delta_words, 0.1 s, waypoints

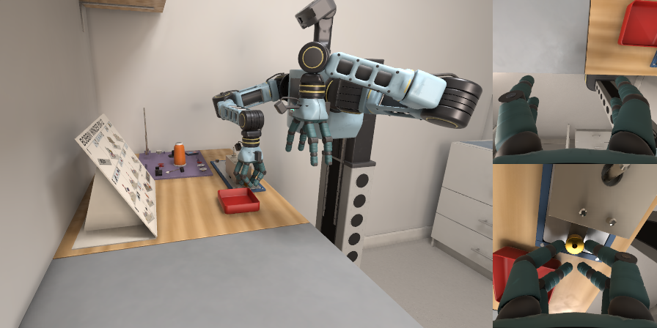R 19 372 1005, 0 100 0, 82 0 57, 26, tips 19 -21 130, 19 21 131, -19 11 127, -19 -11 127. L 153 187 725, 0 100 0, -31 0 95, 112, tips 19 66 131, 19 -66 131, -19 -66 131, -19 66 131. Base. Camera 406, 1 29 96, 100 -2 0

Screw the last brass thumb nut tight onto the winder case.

R right 1 up 1 away 1 ccw 3 close 26t500514495i500477491m500485494r500515494 L right 0 tipaway 0 B500500499
